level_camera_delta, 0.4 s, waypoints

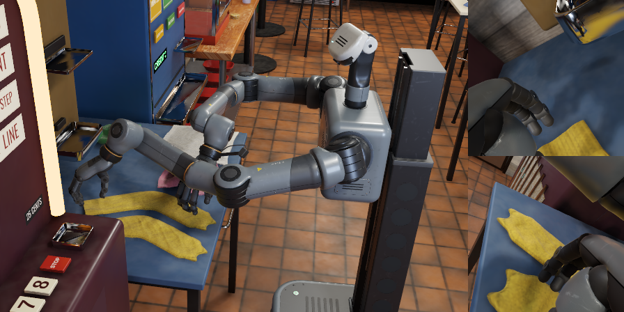R -67 896 1337, -1 100 0, -62 -1 -79, 45, tips 17 16 123, 26 78 125, 6 77 124, -15 78 121. L -381 898 1372, -1 100 -2, 95 1 32, 45, tips 17 -16 123, 26 -78 125, 6 -78 124, -15 -78 121. Base. Camera 1705, 2 48 88, 100 -3 0

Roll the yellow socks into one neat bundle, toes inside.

R497515496500500500499t500500500i500500500m500500500r500500500 L497516501500500500499t500500500i500500500m500500500r500500500
